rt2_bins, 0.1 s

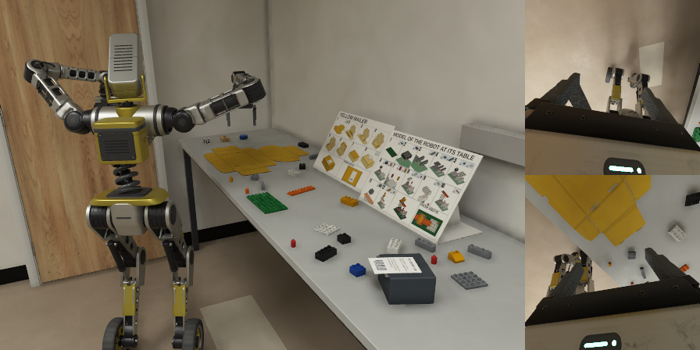R 343 -412 242, 0 0 -100, 0 -100 0, 110. L 341 216 267, 0 0 -100, 0 -100 0, 110. Base. Camera -1634 -674 644, 95 8 -32, 7 -100 -4

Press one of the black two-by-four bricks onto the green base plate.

0 128 128 128 128 128 128 0 128 128 128 128 128 128 0 153 128 127
